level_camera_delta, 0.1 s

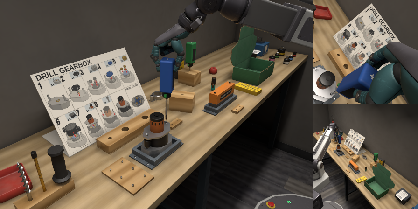R 28 278 758, 1 100 0, -96 1 29, 36, tips 14 20 122, 24 71 123, 5 71 123, -8 29 64, -17 31 57. Base. Camera 575, 0 48 88, 100 1 0

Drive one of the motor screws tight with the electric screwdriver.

R501501500500500500485t505539483i497477494m500479492r500500498l501500501 B500500500
